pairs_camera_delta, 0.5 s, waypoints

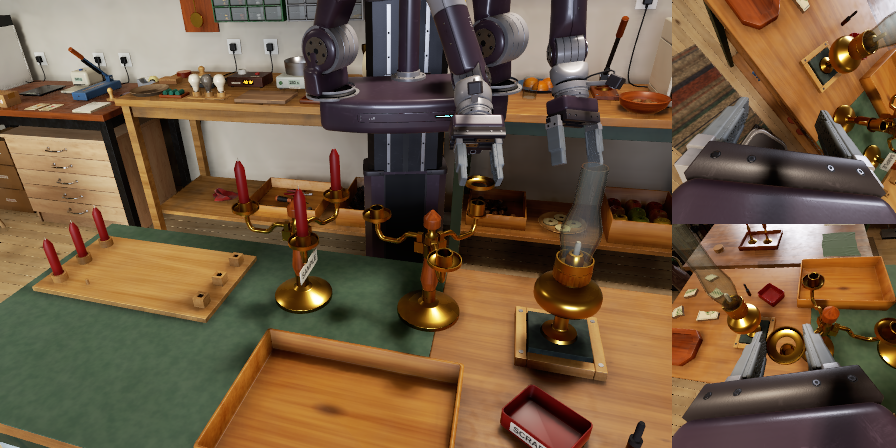R 260 -85 889, -4 90 -42, -100 -1 7, 51. L 482 -128 985, 6 100 -7, -91 2 -42, 94. Base. Camera 633, -5 -87 -49

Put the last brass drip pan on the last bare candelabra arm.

R: position x=+5 y=+16 z=+10 rotation rx=-0.2 ry=-0.8 rz=-0.4 grip=-10 | L: position x=+0 y=+0 z=+0 rotation rx=+0.0 ry=+0.1 rz=+0.0 | base forward=+0 left=+0 turn_left=+0.0
